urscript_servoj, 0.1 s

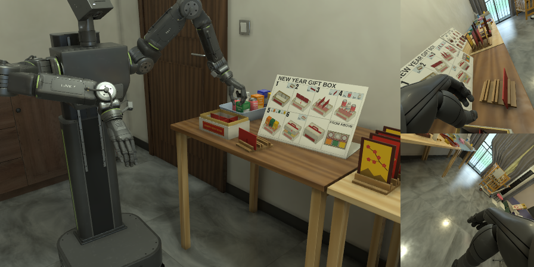R joints 101 35 -108 107 57 -67 83, 555 -90 925, 0 0 -100, 100 0 0, 81, tips 13 -10 103, 18 89 104, 3 90 105, -11 90 102, -24 88 86. L joints 152 29 116 121 111 41 54, 309 558 926, 16 -11 -98, -79 -61 -6, 14, tips 13 -26 104, 20 -53 105, 5 -53 105, -8 -34 56, -18 -33 50. Torso joints 667. Base. Camera 1550 -499 1386, -77 53 -35, 57 82 -2
servoj([1.7623, 0.6033, -1.8852, 1.8731, 1.0003, -1.1778, 1.4498]) # right
rq_move(0) # right
set_thumb([0.013, -0.010, 0.103]) # right
set_index([0.018, 0.089, 0.104]) # right
set_middle([0.003, 0.090, 0.105]) # right
set_ring([-0.011, 0.090, 0.102]) # right
set_little([-0.024, 0.088, 0.086]) # right
servoj([2.6504, 0.5118, 2.0168, 2.1204, 1.9380, 0.7241, 0.9469]) # left
rq_move(210) # left
set_thumb([0.013, -0.026, 0.104]) # left
set_index([0.020, -0.053, 0.105]) # left
set_middle([0.005, -0.053, 0.105]) # left
set_ring([-0.008, -0.034, 0.056]) # left
set_little([-0.018, -0.033, 0.050]) # left
set_torso([0.667])
set_base([0.000, 0.000, 0.0000])

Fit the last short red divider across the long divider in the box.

servoj([2.5798, 0.3963, 2.1417, 2.1828, 2.2431, 0.6255, 0.9762]) # left
rq_move(209) # left
set_little([-0.018, -0.033, 0.049]) # left
